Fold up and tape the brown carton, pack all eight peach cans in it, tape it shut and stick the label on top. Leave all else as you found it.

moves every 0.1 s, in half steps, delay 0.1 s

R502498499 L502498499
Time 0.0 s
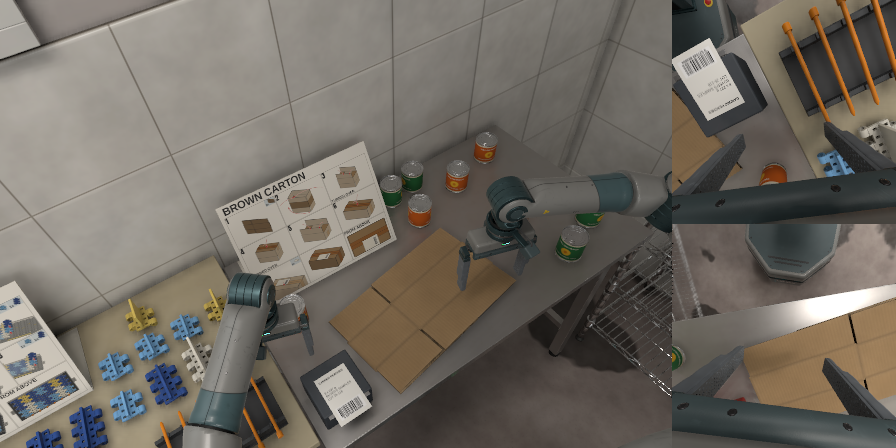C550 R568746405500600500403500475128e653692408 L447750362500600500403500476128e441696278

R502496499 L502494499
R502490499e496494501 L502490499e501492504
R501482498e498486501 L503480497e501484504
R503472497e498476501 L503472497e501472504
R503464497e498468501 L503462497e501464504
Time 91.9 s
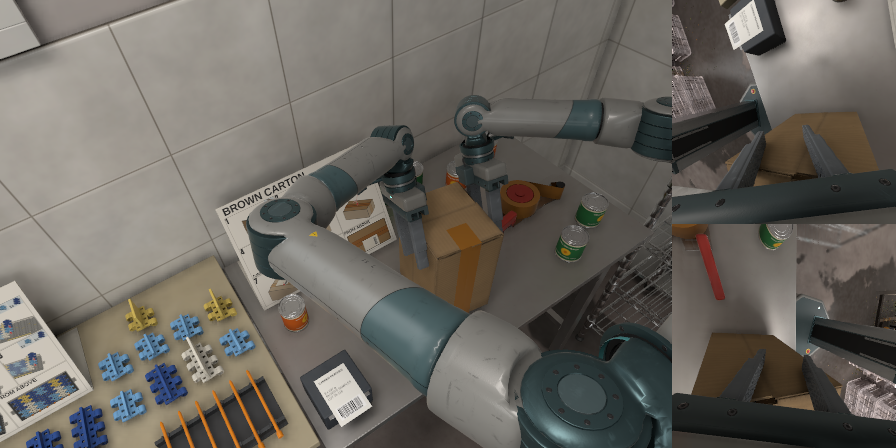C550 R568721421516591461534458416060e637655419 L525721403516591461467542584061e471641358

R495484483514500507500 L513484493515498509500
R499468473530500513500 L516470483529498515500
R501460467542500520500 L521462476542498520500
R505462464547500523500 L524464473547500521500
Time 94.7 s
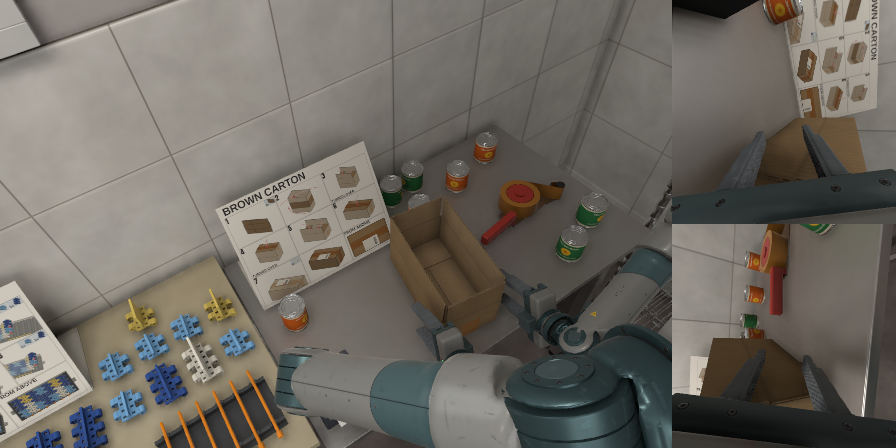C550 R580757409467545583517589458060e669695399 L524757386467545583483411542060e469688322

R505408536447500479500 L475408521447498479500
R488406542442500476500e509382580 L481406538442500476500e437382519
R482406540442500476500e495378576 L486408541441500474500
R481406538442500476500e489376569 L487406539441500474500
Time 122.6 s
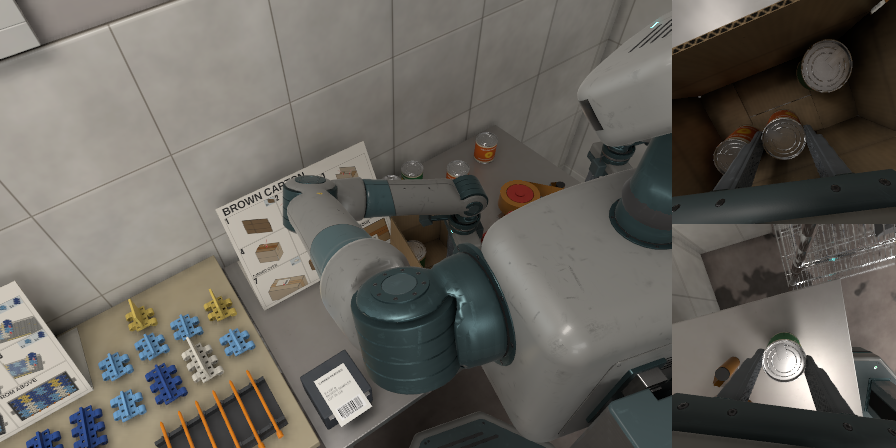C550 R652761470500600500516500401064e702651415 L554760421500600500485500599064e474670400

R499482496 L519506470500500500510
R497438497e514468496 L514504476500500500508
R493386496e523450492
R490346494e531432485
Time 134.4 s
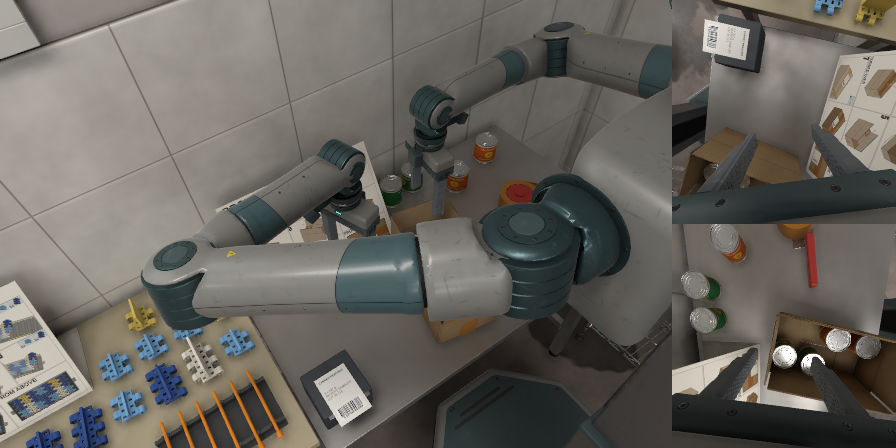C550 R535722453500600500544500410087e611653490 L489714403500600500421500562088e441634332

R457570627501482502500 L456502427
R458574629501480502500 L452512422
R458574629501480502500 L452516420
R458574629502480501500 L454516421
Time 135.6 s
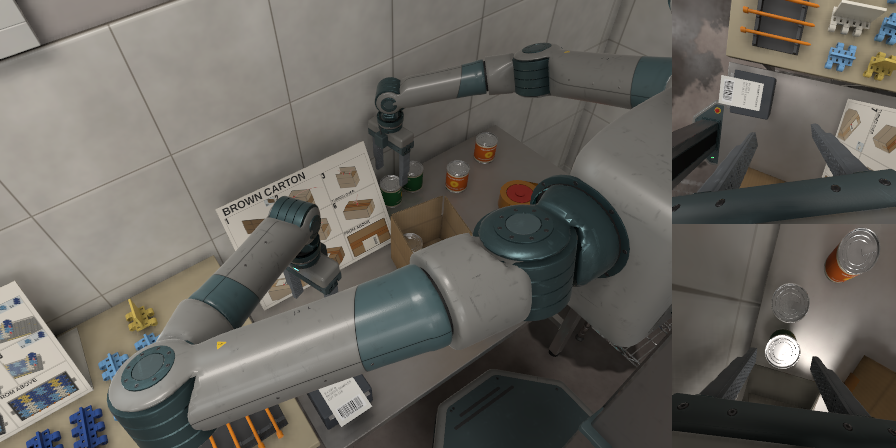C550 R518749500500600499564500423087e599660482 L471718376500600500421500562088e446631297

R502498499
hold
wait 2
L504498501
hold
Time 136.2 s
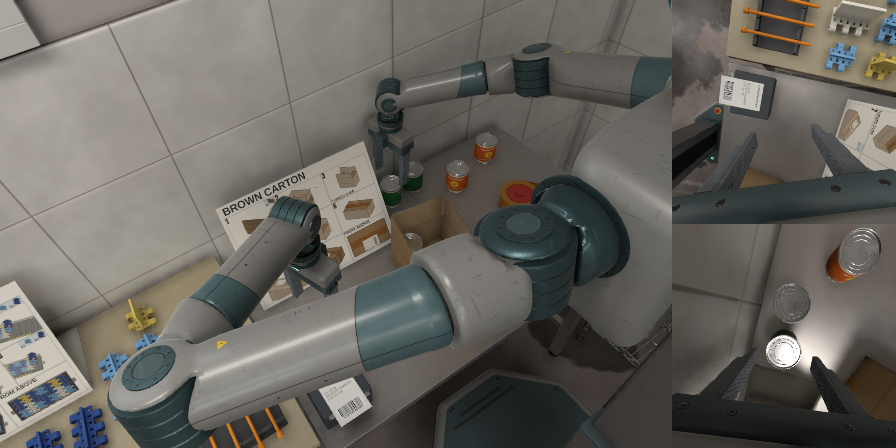C550 R518749500500600500564500423087e599660482 L471718376500600500421500562088e446631297

L504498501
hold
hold
R502520499
R502542499
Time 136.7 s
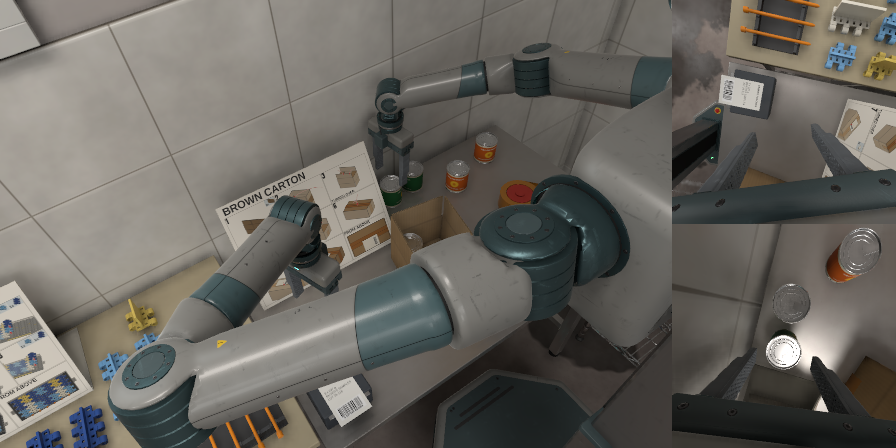C550 R518749500500600500564500423087e599660481 L472718376500600500421500562088e446631297

R502558499
R502558499
R502550499
R504542499500500500460
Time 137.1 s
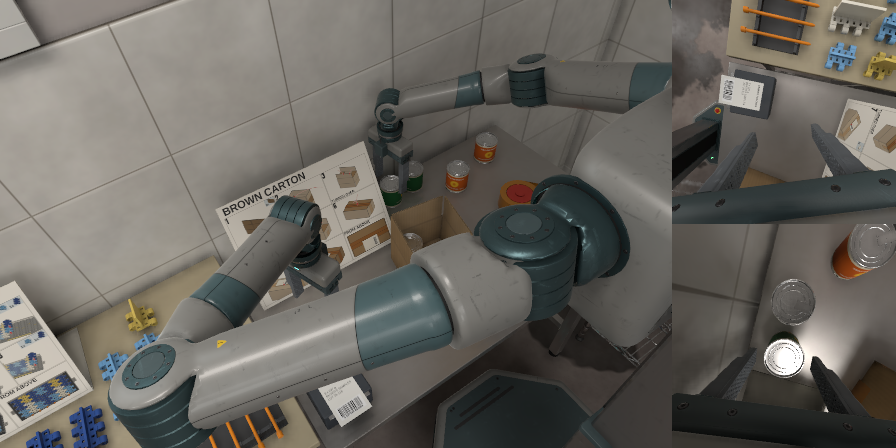C550 R518759501500600499564500423087e596665477 L472718376500600500421500562088e446631297

R504524499500500500460
R503512497500500500460
R504506499500498500490
R504506499500498500490
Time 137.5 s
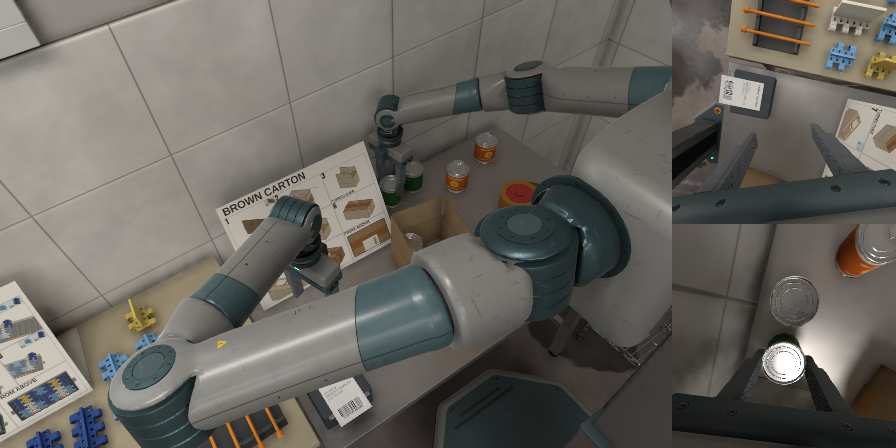C550 R518761501500600499564500423064e595667476 L472718376500600500421500562088e446631297

R504506499500500500490
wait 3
R506500498
R505486497
R505442497500508500500e514470523
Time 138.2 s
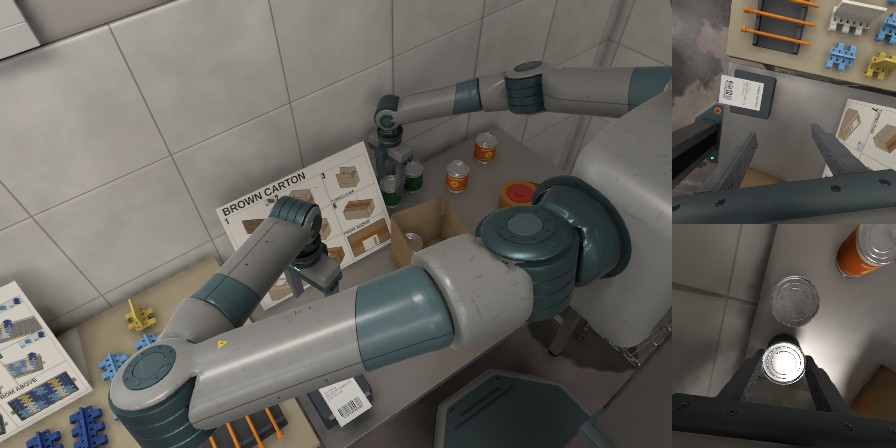C550 R518761501500600499564500424063e595667476 L472718376500600500421500562088e446631297

R505392495500516500500e525442541
R506350492500528500500e530422550
R509334487500536500500e527418547
R509330485500540500500e521418540
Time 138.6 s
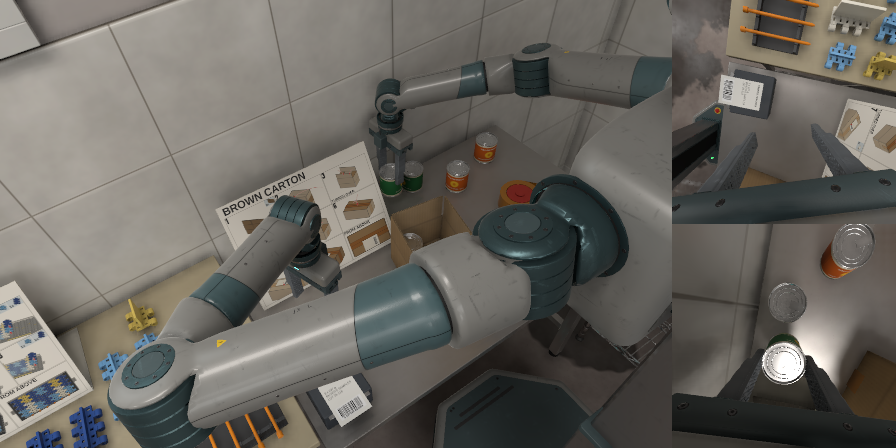C550 R518746500500600500557500418063e599660482 L472718376500600500421500562088e446631297

R508332483500542500500e521420534
R517342469498546501500e521426532
R526358443498550501500e531436529
R542392410498552501500
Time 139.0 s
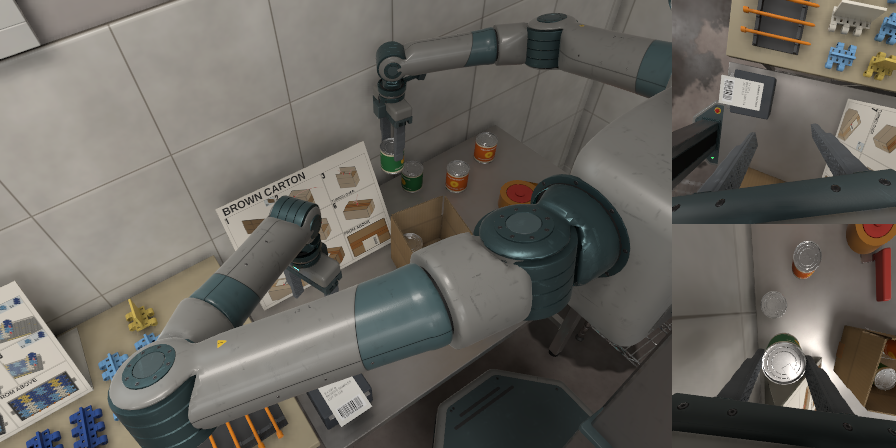C550 R520718495499600500532501405063e606645490 L471718376500600500421500562088e446631297

R557428381498550499500
R567462362498546499500
R569480355498544499500
R570492351498544499500e519520503
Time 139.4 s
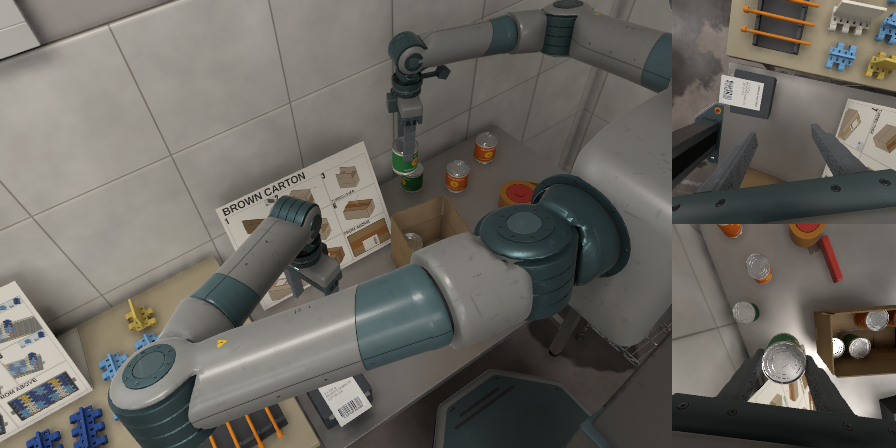C550 R529709475499600501505501400063e613644493 L472718376500600500421500562088e446631297

R570494351498544499500
R570496351498544499500
R571496353498542499500
R565496365498538499500
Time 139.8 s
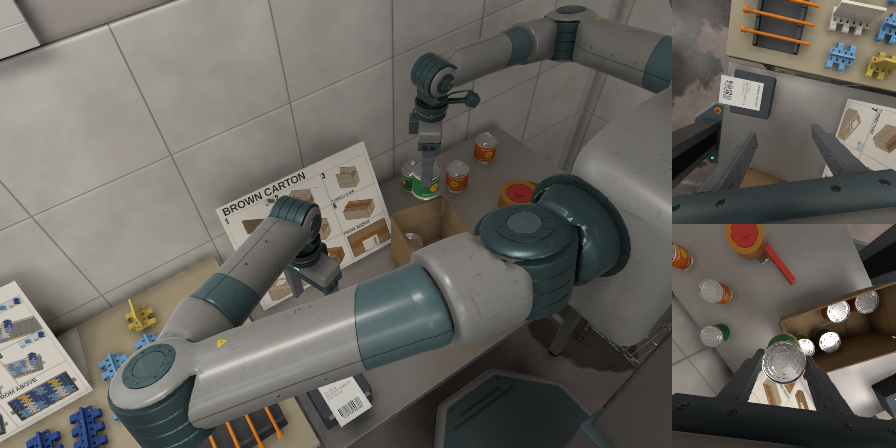C550 R539709452499600501481501402063e614648492 L472718376500600500421500562088e446631297

R556496384498532499500
R539496421498522499500
hold
R510496483
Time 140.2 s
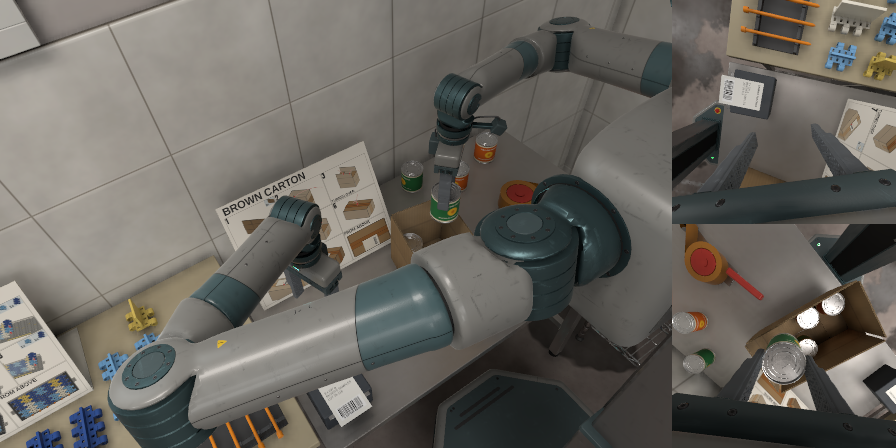C550 R546709437500600500467500406063e612651490 L472718376500600500421500562088e446631297

R505496495500502500500
hold
hold
hold
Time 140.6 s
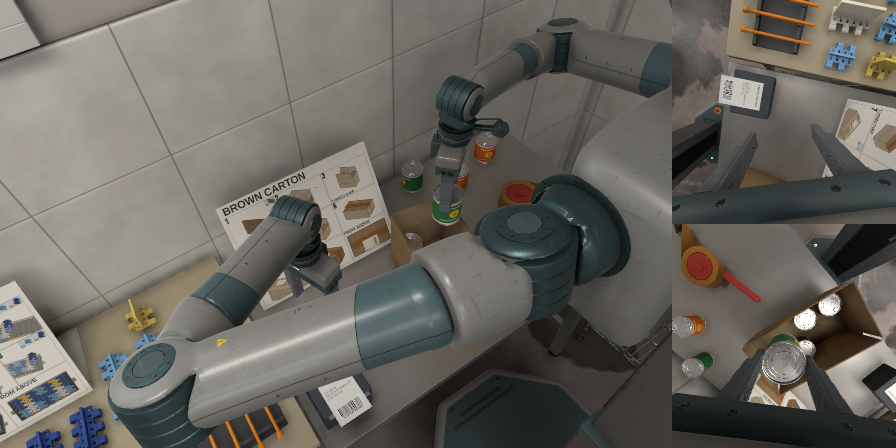C550 R547709436500600500466500406063e611651490 L472718376500600500421500562088e446631297

R498538499
R496580499500502500500
R496612499501502498500
R500616500501502496500
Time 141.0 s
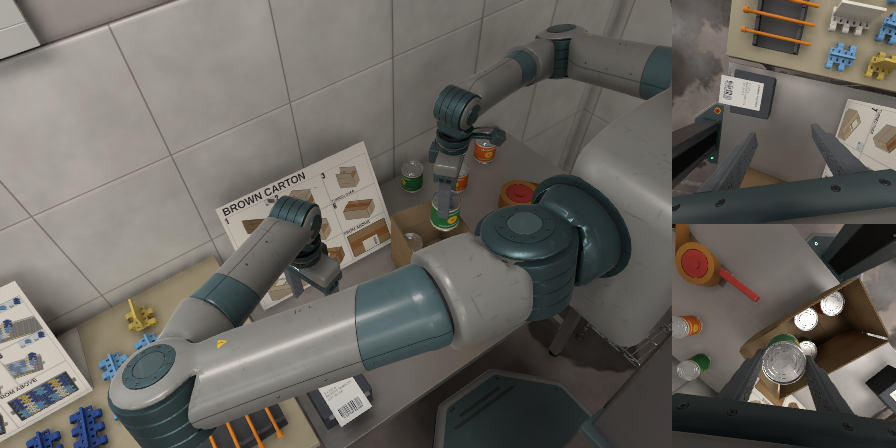C550 R546719436501600500465500406063e612657489 L472718376500600500421500562088e446631297

R502612499503500495500e501556479
R506606498503500495500e501552479
R506592498e501544481
R506576498e506540484
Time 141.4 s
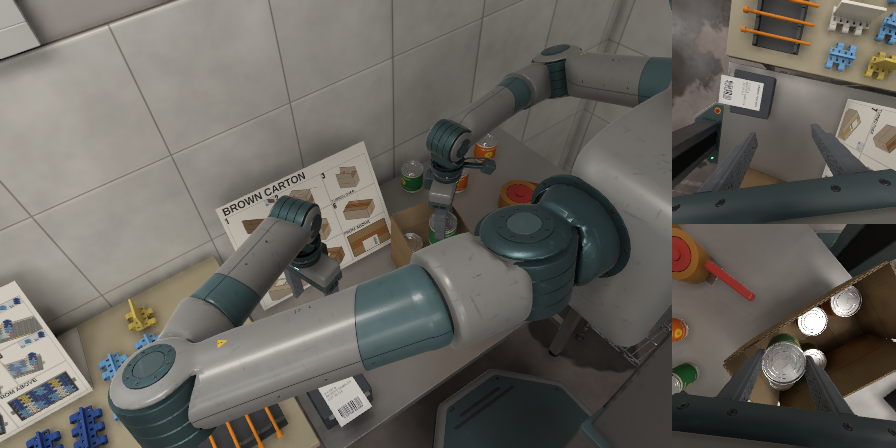C550 R546737436504600501465503406063e612666485 L472718376500600500421500562088e446631297

R505562497e507534486
R507552494499500502500e510528489
R510542489499500504500
R512536484
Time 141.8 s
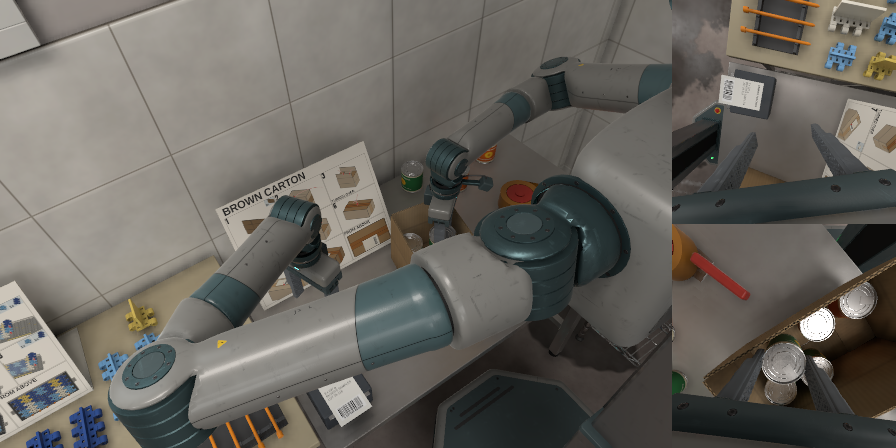C550 R546747436503600501465502406063e614672483 L472718376500600500421500562088e446631297

R516532481500500506500
R515532479497500505500
R511538487
R508546492499500502500
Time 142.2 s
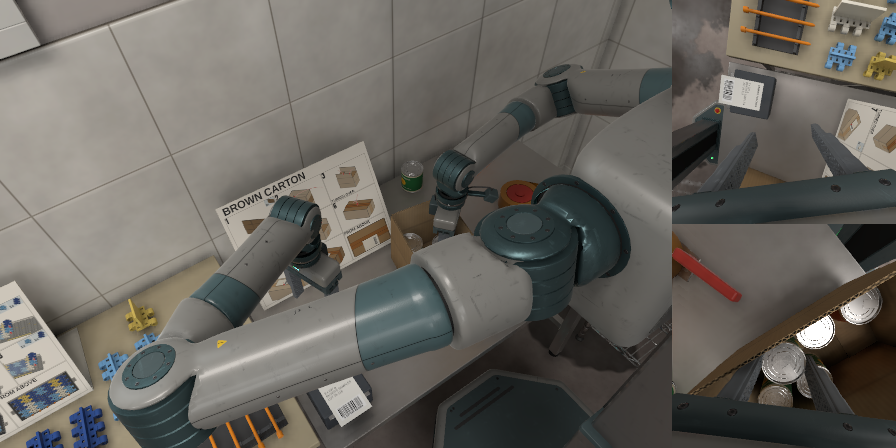C550 R548752433500600500465500406063e616676482 L472718376500600500421500562088e446631297

R503548497
R503546497501500502510
R502530499500500500505
hold
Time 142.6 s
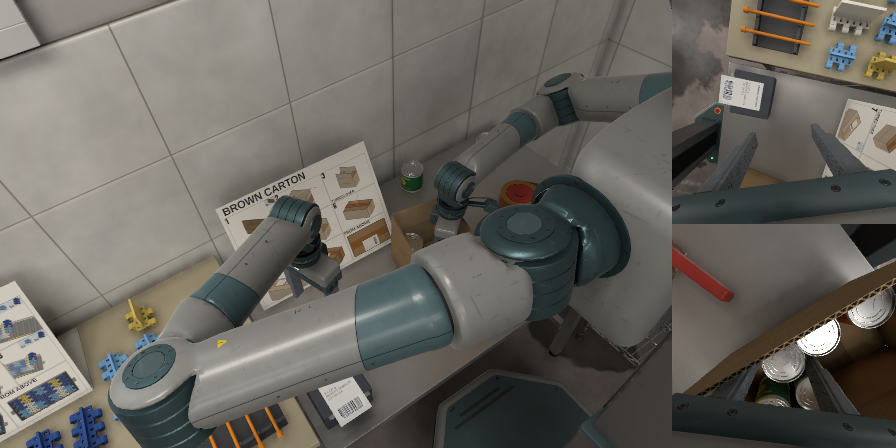C550 R548760432500600500465500406071e617680480 L472718376500600500421500562088e446631297

hold
hold
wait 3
R504494499
R504474499
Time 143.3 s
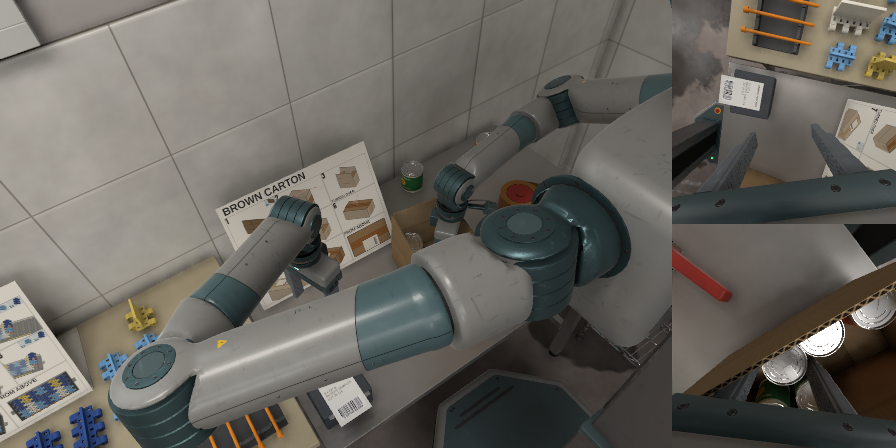C550 R548761432500600500465500406068e618680480 L472718376500600500421500562088e446631297

R502448499
R502428499
R502414499e487456522
R502396499e484444525
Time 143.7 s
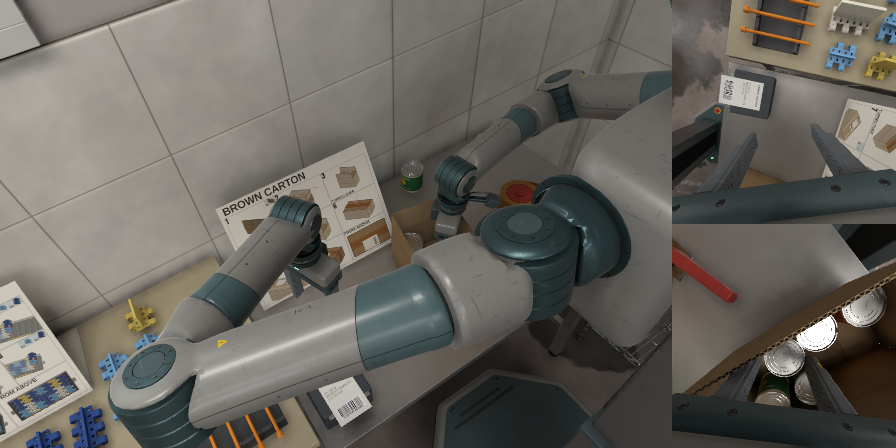C550 R548751432500600500465500406068e617676482 L472718376500600500421500562088e446631297

R502374499500500500519e481434528
R503358503e481424530
R508362514e490422532
R518398561
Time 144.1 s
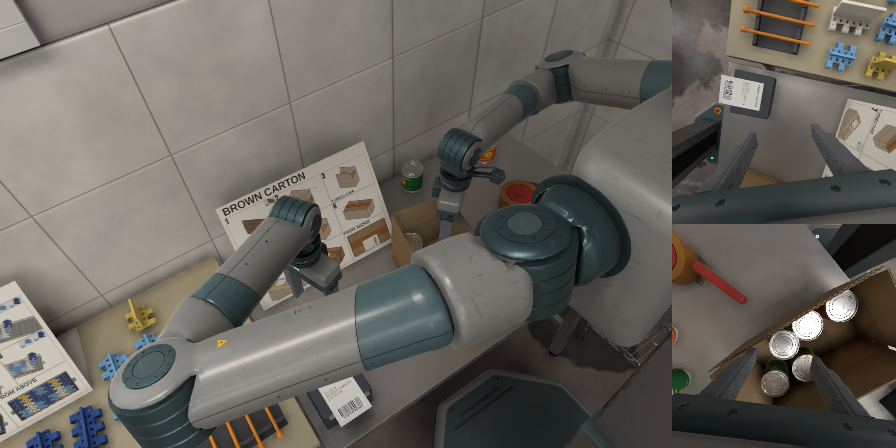C550 R548730433499600500465500406087e614665487 L472718376500600500421500562088e446631297

R532444612
R542478652
R547494668
R548498672
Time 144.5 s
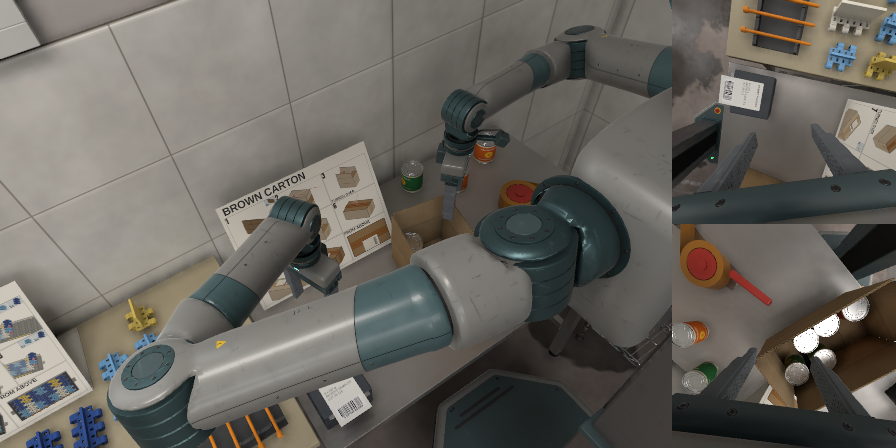C550 R554723454500600500465500406087e628656494 L472718376500600500421500562088e446631297

R548498672
R546498672
R546500672
R547508670e565476510
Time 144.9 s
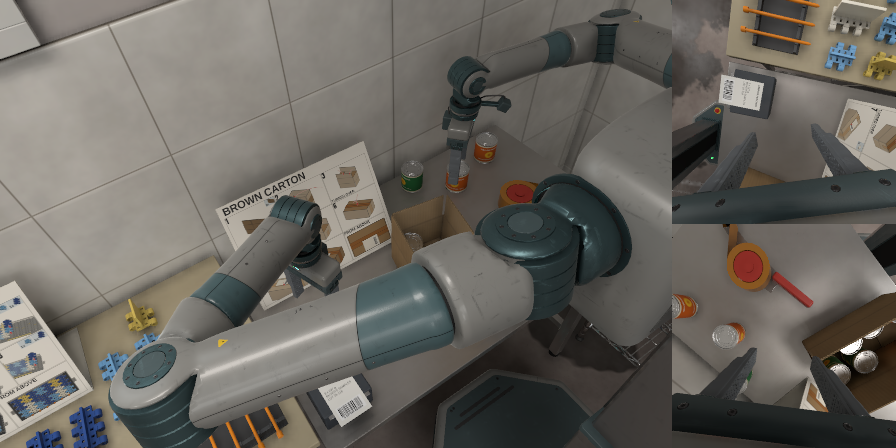C550 R561723481500600499465499406087e644652497 L472718376500600500421500562088e446631297

R546524664e549484506
R539562641
R532600612
R524626574
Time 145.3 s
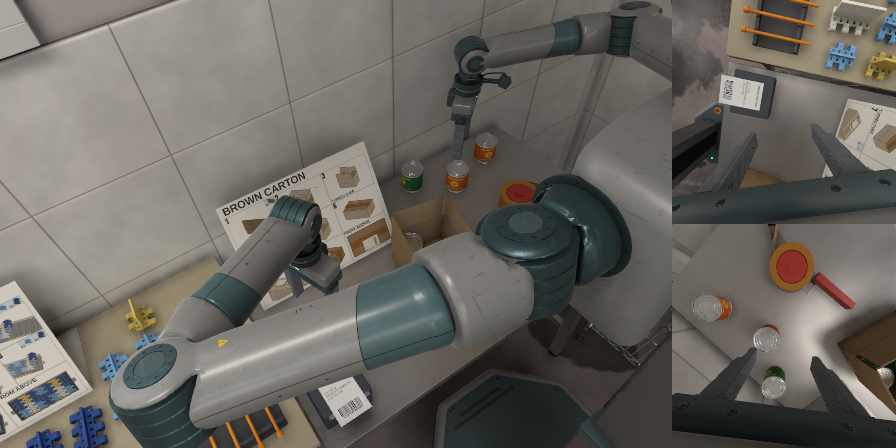C550 R566729503500600499465499406087e650650498 L472718376500600500421500562088e446631297

R514628544
R507592519
R503550505
R502516499
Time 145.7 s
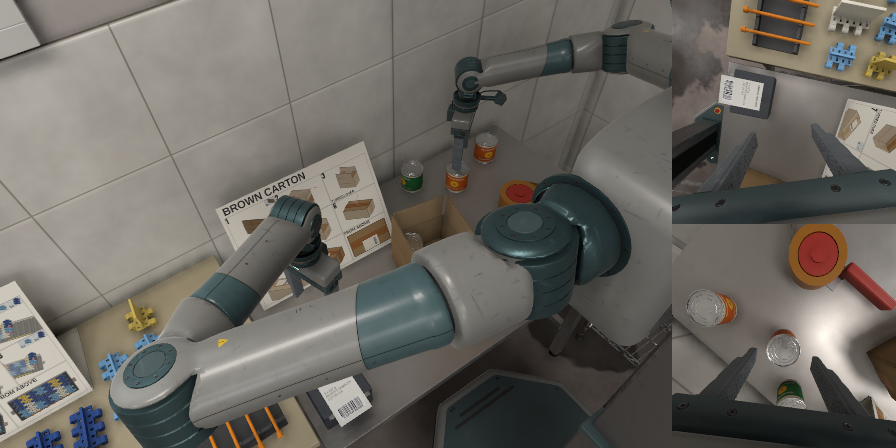C550 R569748512500600499465499406087e650660495 L472718376500600500421500562088e446631297

hold
hold
R501500498
hold
hold
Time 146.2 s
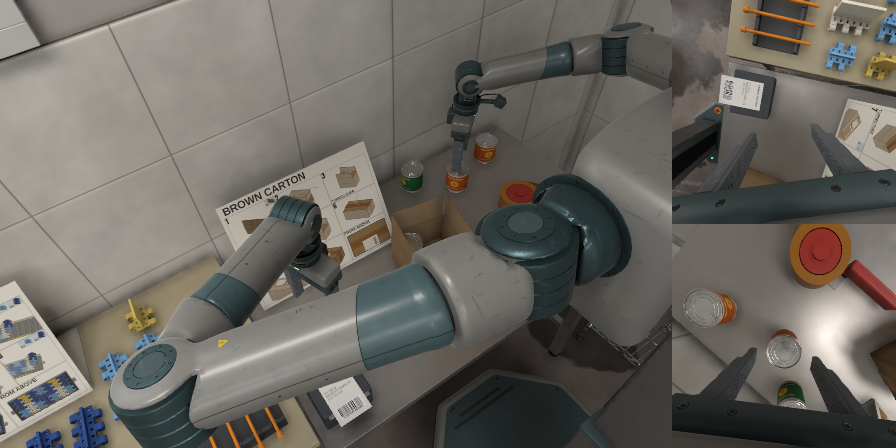C550 R568749511500600500465500406087e650660495 L472718376500600500421500562088e446631297

R501500498
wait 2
R504522499
R504544501
R506558500e487524491
